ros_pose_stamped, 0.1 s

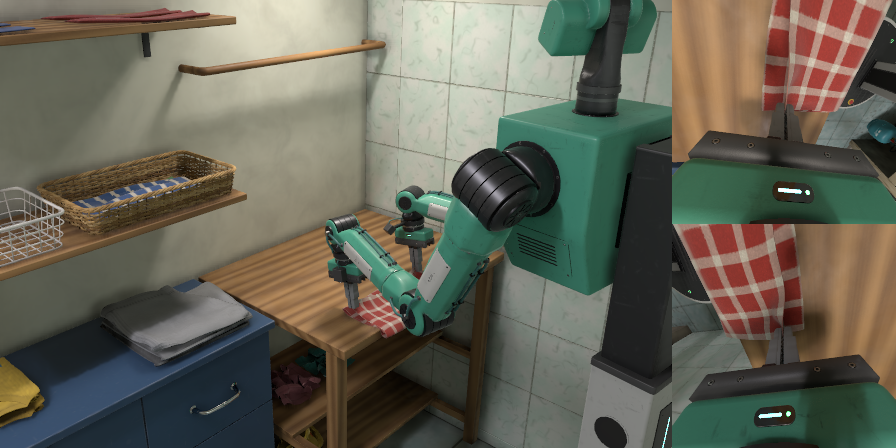R 645 -168 39, -17 -2 -99, 98 14 -17, 2. L 600 117 36, -17 -3 -98, -97 -14 17, 2. Base. Camera -572 1099 894, 73 -57 -38, -62 -78 0
right_pose: {position: {x: 0.6453, y: -0.1683, z: 0.0388}, orientation: {x: -0.651, y: -0.755, z: 0.061, w: 0.057}}
right_gripper: {position: 0.0018}
left_pose: {position: {x: 0.5995, y: 0.1167, z: 0.0365}, orientation: {x: 0.755, y: -0.650, z: -0.054, w: 0.069}}
left_gripper: {position: 0.0017}
base: {forward: 0.0000, left: 0.0000, turn_left: 0.000}

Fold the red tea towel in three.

right_pose: {position: {x: 0.6464, y: -0.1676, z: 0.0376}, orientation: {x: -0.651, y: -0.754, z: 0.071, w: 0.061}}
right_gripper: {position: 0.0000}
left_pose: {position: {x: 0.6025, y: 0.1173, z: 0.0356}, orientation: {x: 0.754, y: -0.650, z: -0.058, w: 0.072}}
left_gripper: {position: 0.0003}
base: {forward: 0.0000, left: -0.0001, turn_left: 0.000}
